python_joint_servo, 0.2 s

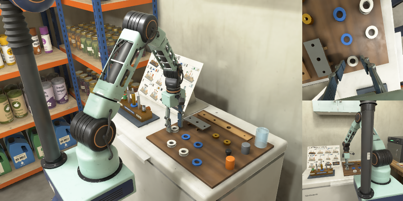R joints -11 38 12 104 -11 40 -61, 492 168 42, 0 0 -100, -100 0 0, 57. Torso joints 379. Base. Camera -235 -722 784, 50 73 -46, 81 -59 -7
arm.servo_j([-0.194, 0.655, 0.202, 1.808, -0.193, 0.703, -1.069])
arm.gripper.move(0.057)
torso.move(0.379)
base.move(0.000, 0.000, 0.000)

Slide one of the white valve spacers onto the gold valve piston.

arm.servo_j([-0.196, 0.667, 0.199, 1.812, -0.197, 0.684, -1.066])
